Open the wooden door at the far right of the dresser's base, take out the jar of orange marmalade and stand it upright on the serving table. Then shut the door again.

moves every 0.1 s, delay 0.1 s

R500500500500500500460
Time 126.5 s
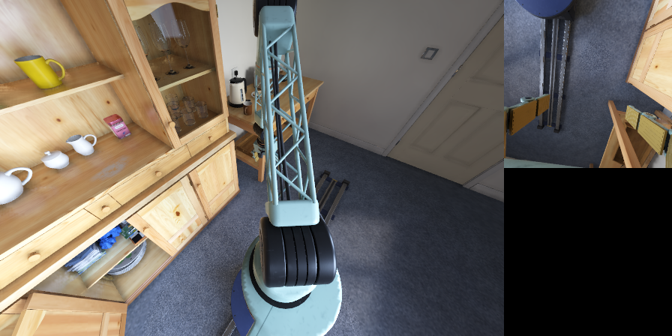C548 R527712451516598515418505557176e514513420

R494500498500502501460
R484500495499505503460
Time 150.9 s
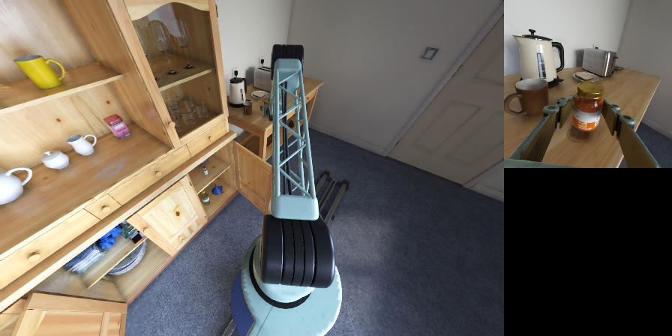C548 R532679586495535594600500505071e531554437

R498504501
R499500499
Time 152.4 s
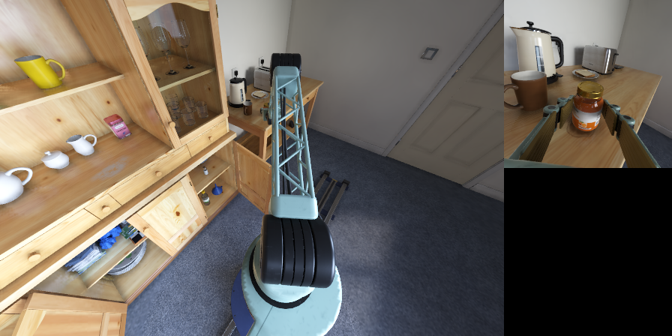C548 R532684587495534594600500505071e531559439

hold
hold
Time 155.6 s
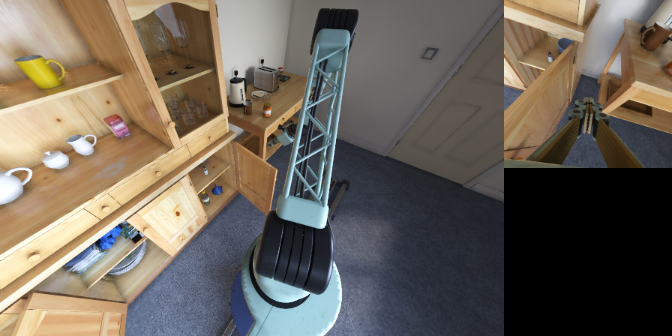C548 R531703493449577540549488586000e562527422

R498523451490482493500
R496524451491482493500
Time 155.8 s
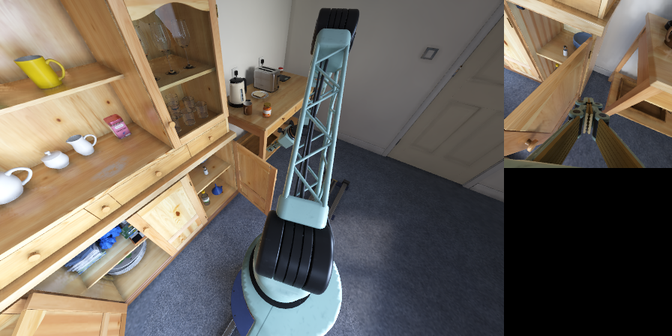C548 R531707483449581529538491592000e563527422

R494522455492484493500
R491517462493489495500
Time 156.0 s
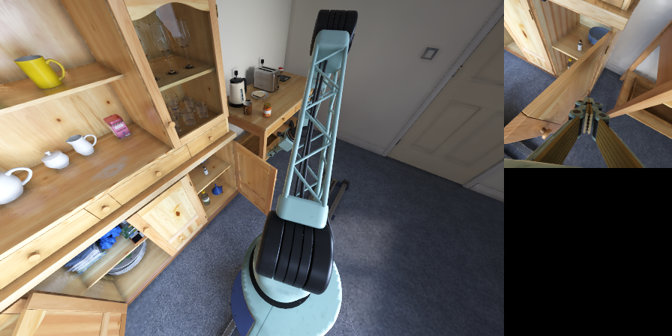C548 R530712473450584519526494596000e562528422

R488510471495494496500
R485505476
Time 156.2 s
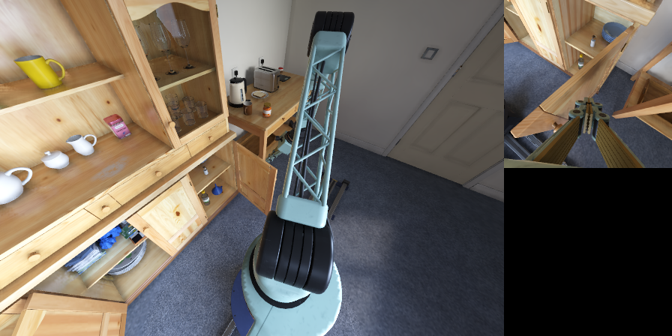C548 R528715465451587511518497598000e560529423

R480501477498500499500
R475501475498503499500
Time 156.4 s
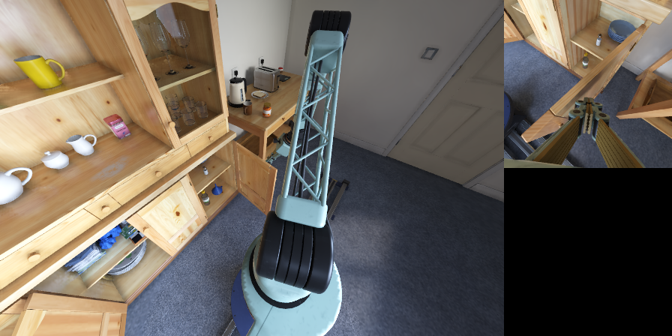C548 R525716461453588509516498599000e558528423

R467500471499505499500
R461500468499505499500
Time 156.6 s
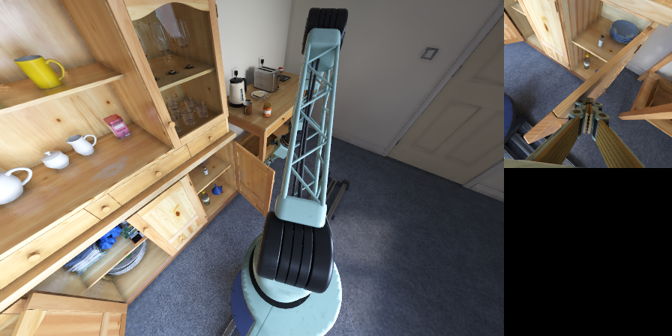C548 R521716456453588510518499598000e554526423

R457500468499505499500
R456500472499506500500
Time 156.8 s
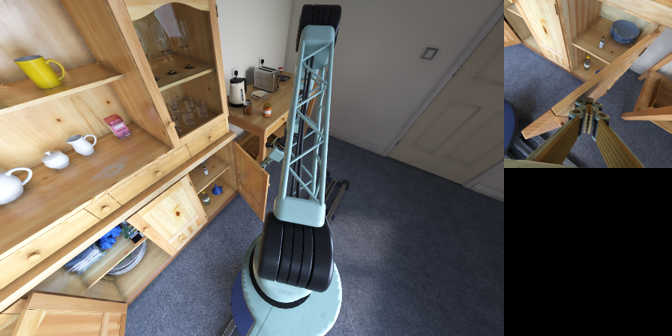C548 R513716449455588512522499597000e548525424

R454500475499506500500
R452500478499506501500
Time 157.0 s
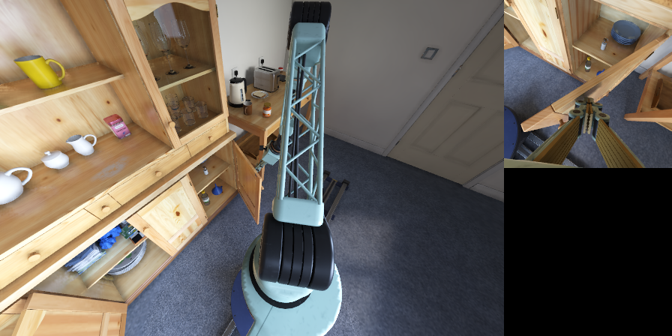C548 R504716444456589514527499596000e540523425

R450501481499506501500
R450501484499506501500
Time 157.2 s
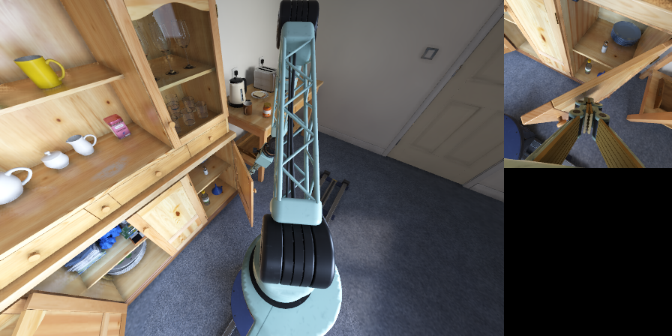C548 R494716439457589515531499595000e531523425

R450500488500506501500
R449500491500506501500
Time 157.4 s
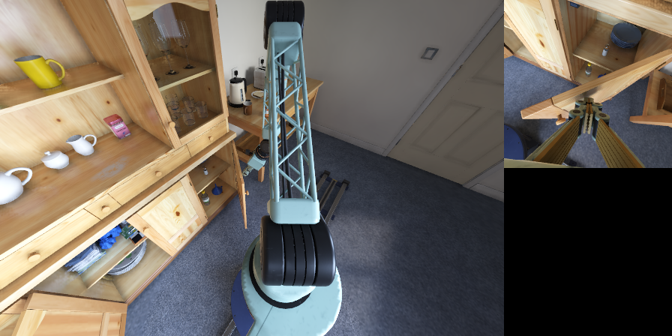C548 R484716436458589517536499593000e520523426

R448500494500506502500
R449500498500506502500
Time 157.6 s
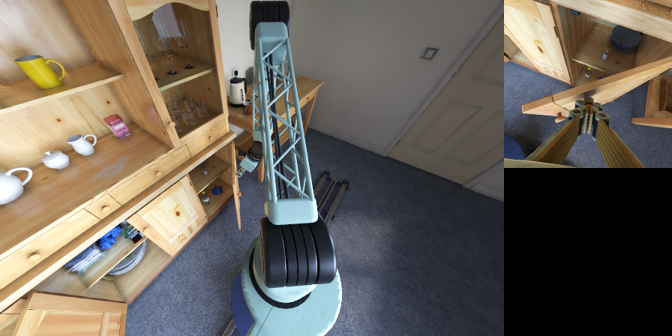C548 R474716434459589519540499592000e508523425

R451500502500506502500
R453500505501505502500
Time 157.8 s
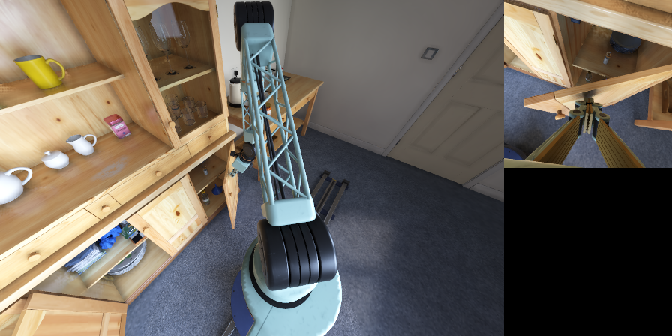C548 R463716433459589521544499590000e496524424

R456500507501505502500
R460500508501505502500
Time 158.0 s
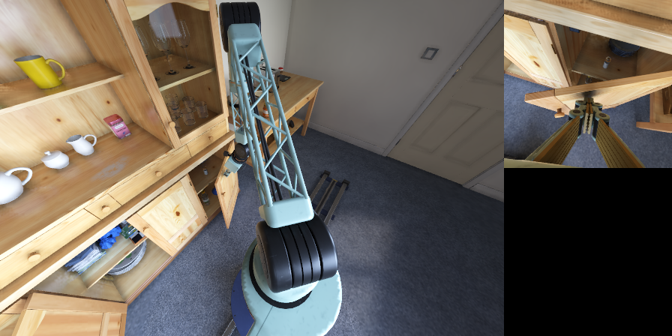C548 R453716434459588523548500588000e486524422

R463500509501505502500
R467500510501504502500
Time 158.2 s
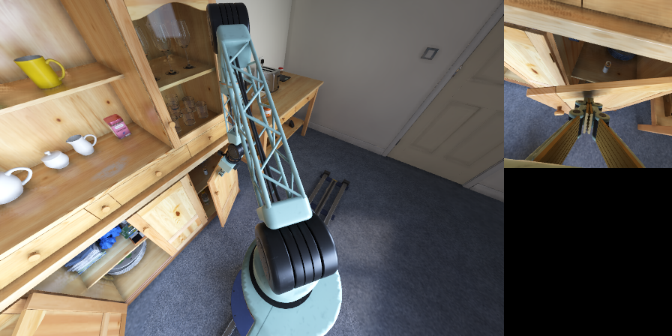C548 R445716436459588524551500586000e478524420

R470500510501504501500
R474499511501504501500
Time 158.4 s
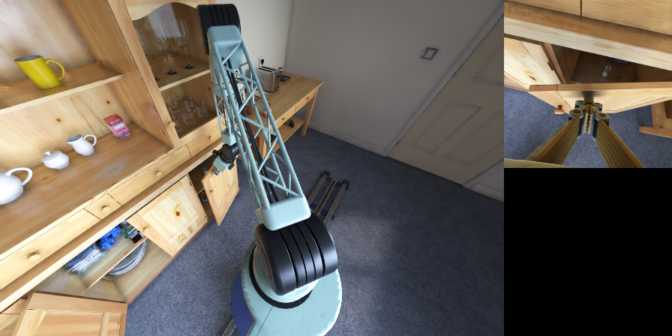C548 R438717438459588526554500584000e471524418

R476499511501503501500
R479500510501502501500
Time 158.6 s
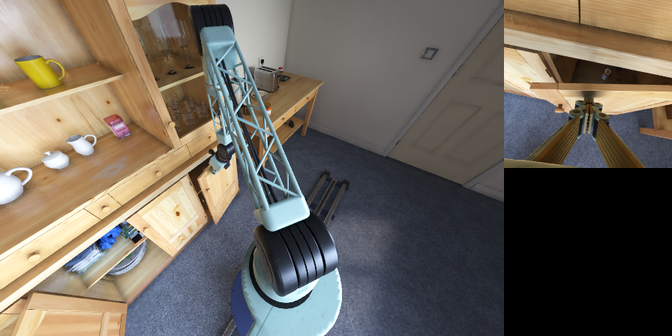C548 R432717440460587527556500583000e466525416

R482500509501502501500
R484500508501503501500
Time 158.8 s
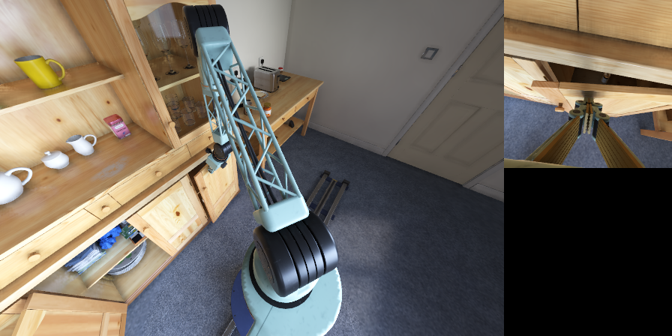C548 R428716442460587528557500582000e463525415

R487499508
R489500507501502501500
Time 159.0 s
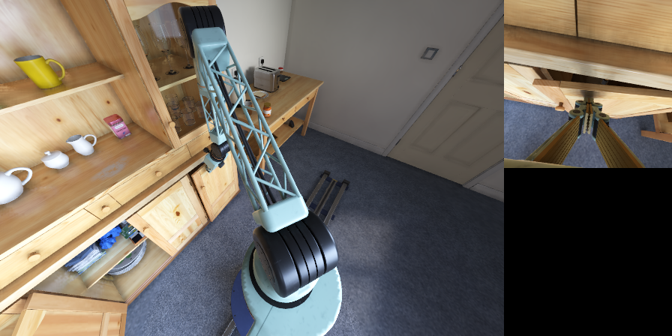C548 R424717444460587529559500581000e460525414

R491500506
R491500505501501501500
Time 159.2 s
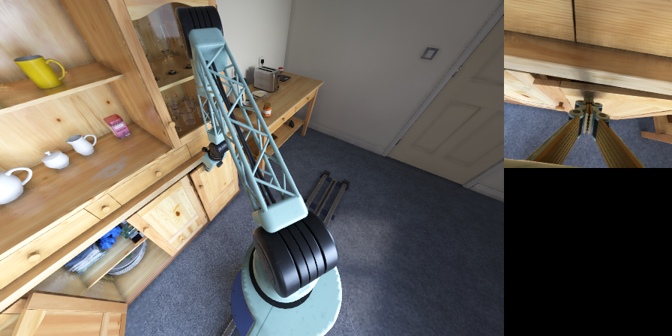C548 R422717445460587530560500580000e459525413

R492500505501501501500
R494500505
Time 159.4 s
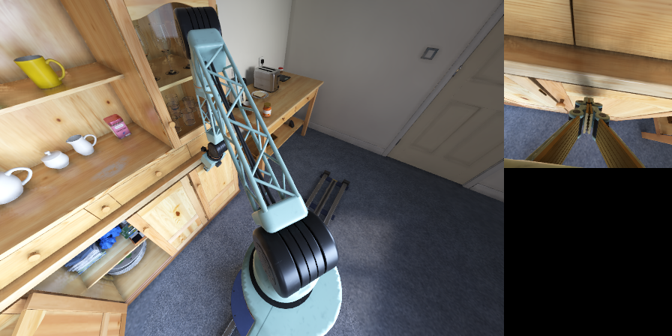C548 R420717446460586531560500580000e458526413

hold
hold
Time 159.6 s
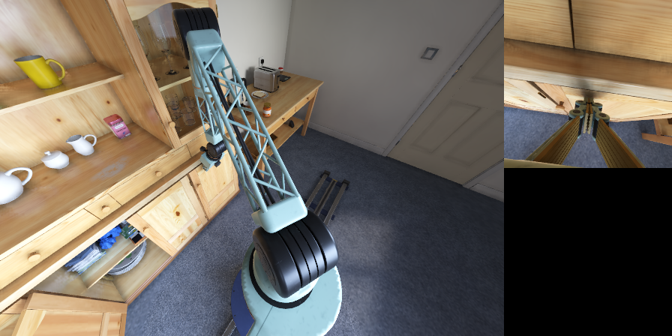C548 R419717447460586531561500579000e457526413

R506499496500500500540
R513499490500500500540
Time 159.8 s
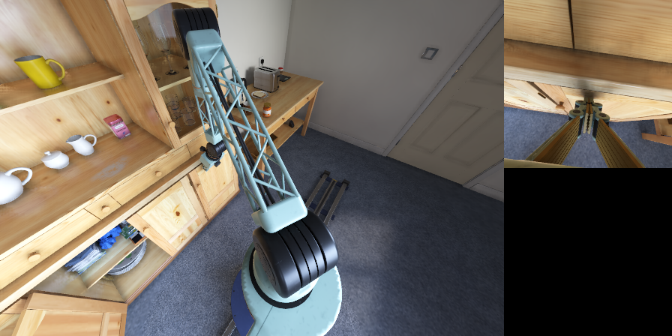C548 R419717447460586531561500579000e457526413

R521500484500500500540
R524501482500500500540
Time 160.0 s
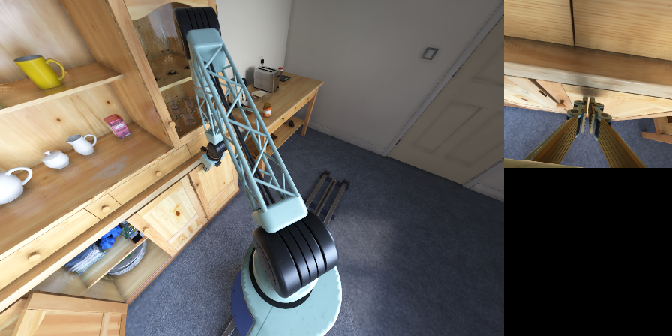C548 R421716446460586531561500579011e458526413

R525501481500500500540
R525500480500500500540
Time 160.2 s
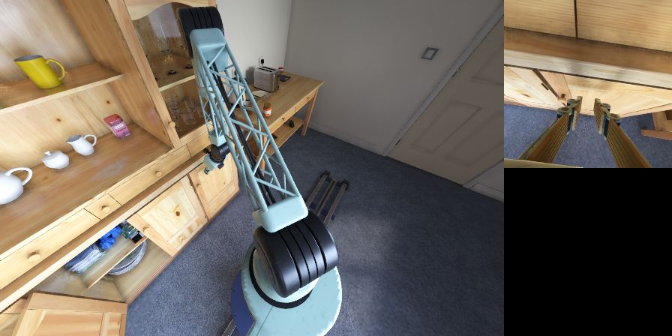C548 R426716442460586531561500579039e460526414

R526501480500500500540
R525500481500500500540
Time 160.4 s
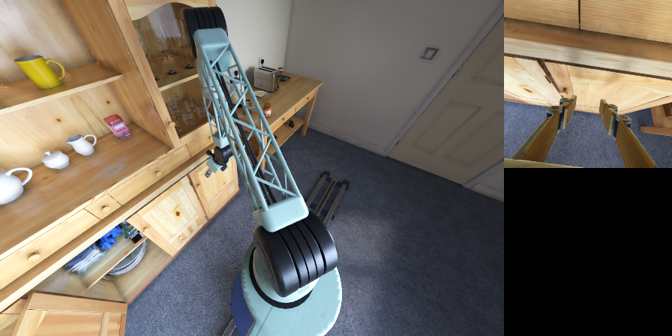C548 R431716438460586532561499579068e463526416

R520501484499500500540
R514501489499500500540
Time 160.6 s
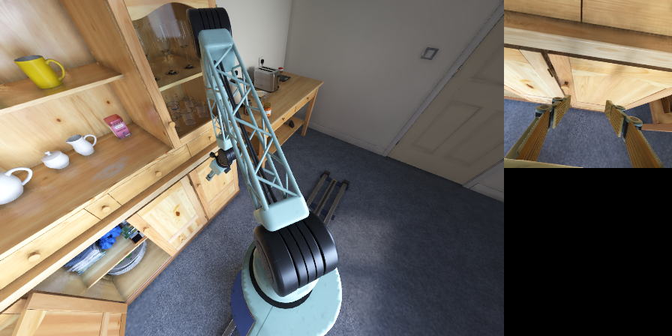C548 R436716434460586532561499579097e466526417

R507501494499500500540
R502500498499500499540
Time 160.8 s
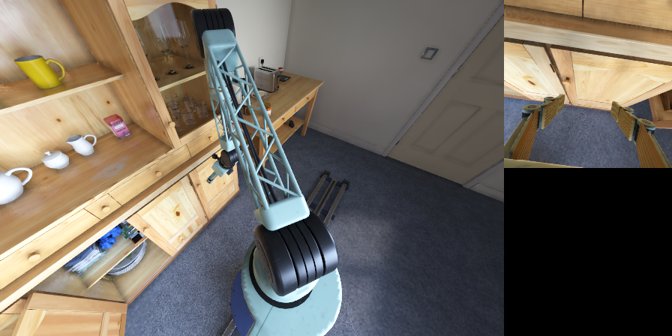C548 R440716431460586532561500579126e468527418

R500500500499500499536
R500500500
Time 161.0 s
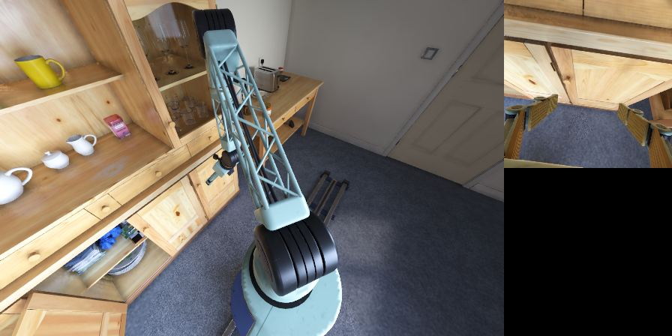C548 R440716431460586532561500579154e469527418

R500500500500500500500
R500500500
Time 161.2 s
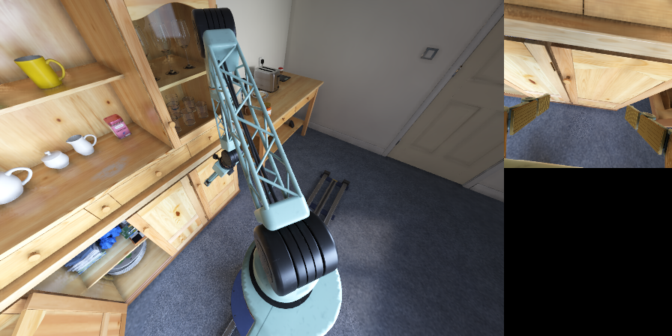C548 R440717431460586531561500579176e469527418

hold
hold
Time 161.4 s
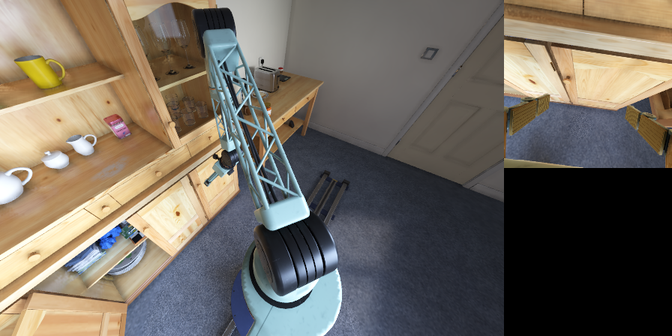C548 R440716431460586531561500579176e469527418

hold
hold
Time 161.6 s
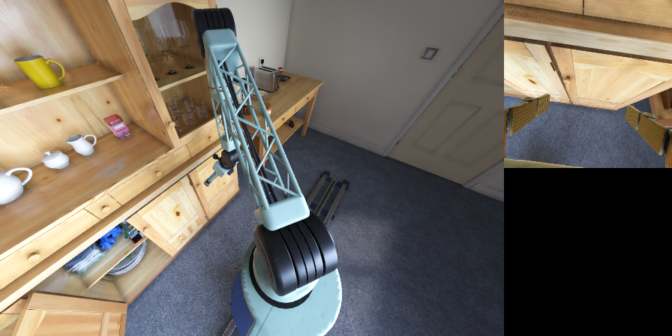C548 R440716431460586531561500579176e469527418

hold
hold
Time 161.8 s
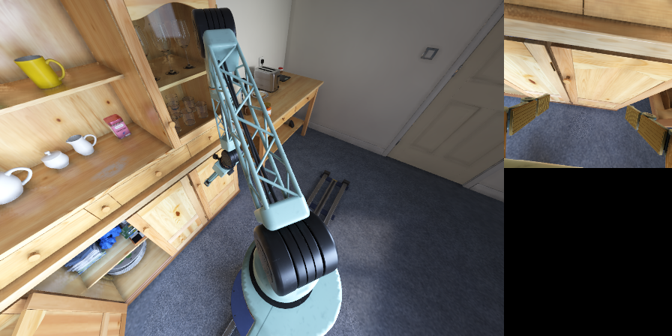C548 R440716431460586531561500579176e469527418

hold
hold
